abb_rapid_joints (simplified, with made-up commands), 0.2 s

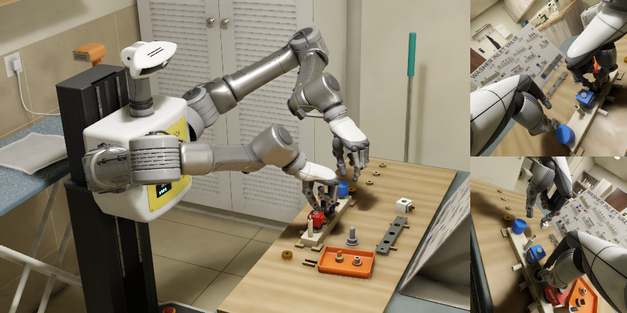R joints 109 58 -98 126 64 -47 72, 598 -20 79, 5 4 -100, 82 57 6, 0, tips 17 40 133, 18 58 135, 7 48 68, -11 46 60. L joints 106 67 -89 124 74 -56 64, 622 105 121, 4 -2 -100, -90 42 -4, 13, tips 15 -30 135, 16 -71 136, 7 -47 80, -11 -43 71. Torso joints 535. Base. Camera 1184 -1477 954, -45 79 -42, 88 47 -6
T_ROB_R: MoveAbsJ [109.5,57.8,-98.4,125.7,64.4,-46.7,72.2], v10, fine, tool0;
T_ROB_R: g_MoveTo 0.0;
T_ROB_R: Set_thumb [16.8,39.6,133.4];
T_ROB_R: Set_index [17.7,58.5,135.4];
T_ROB_R: Set_middle [7.0,48.2,68.1];
T_ROB_R: Set_ring [-10.7,46.2,60.3];
T_ROB_L: MoveAbsJ [105.6,66.9,-88.7,124.0,74.4,-56.2,64.1], v10, fine, tool0;
T_ROB_L: g_MoveTo 12.6;
T_ROB_L: Set_thumb [15.2,-30.3,134.5];
T_ROB_L: Set_index [16.5,-70.8,135.7];
T_ROB_L: Set_middle [7.0,-47.2,80.5];
T_ROB_L: Set_ring [-10.6,-43.3,71.1];
Set_torso [534.6];
Set_base [0.0,0.0,0.0];

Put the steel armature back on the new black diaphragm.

T_ROB_R: MoveAbsJ [109.3,57.7,-98.4,125.7,64.3,-46.7,72.3], v10, fine, tool0;
T_ROB_R: Set_thumb [13.8,50.7,130.0];
T_ROB_R: Set_index [19.5,48.3,132.0];
T_ROB_R: Set_middle [7.0,47.7,68.4];
T_ROB_R: Set_ring [-10.7,45.8,60.5];
T_ROB_L: g_MoveTo 12.3;
T_ROB_L: Set_thumb [14.9,-29.6,134.6];
T_ROB_L: Set_index [16.3,-70.7,135.7];
T_ROB_L: Set_middle [6.8,-47.0,80.3];
T_ROB_L: Set_ring [-10.6,-43.4,70.7];
